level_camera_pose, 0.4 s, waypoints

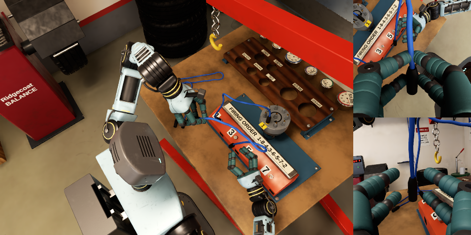R 110 1015 417, -35 -30 89, 91 11 40, 30, tips 18 -23 131, 19 23 131, -19 23 131, -19 -23 131. L -25 732 419, 44 88 -17, -37 0 -93, 0, tips 18 6 131, 19 -6 130, -19 -12 130, -19 12 131. Base. Camera 1215, -11 86 50, 99 12 0
R527754354465470589591511540030t500500500i500500500m500500500r500500500 L494683355544588483463500407000t500500500i500500500m500500500r500500500 B500500500

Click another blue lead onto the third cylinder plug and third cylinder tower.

R525751361465470589591511540030t500501500i500499500 Lt500466474i500543458m500545460r500454459
